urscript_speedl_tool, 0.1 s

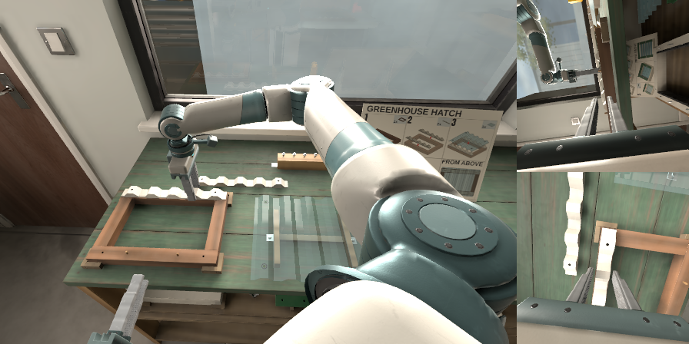R -209 587 516, 0 100 0, -5 0 -100, 46. L -290 605 232, 3 0 100, 0 100 0, 22. Base. Head -45 44. Camera 643, 0 70 72, 100 0 0

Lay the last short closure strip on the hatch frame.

speedl(in_tool([0.053, -0.036, -0.067, 0.00, 0.00, 0.00]), a=5) # right
rq_move(164) # right
speedl(in_tool([0.000, 0.000, 0.000, 0.00, 0.00, 0.00]), a=5) # left
rq_move(210) # left
set_base([0.000, 0.000, 0.00])
set_head([0.00, 0.00])
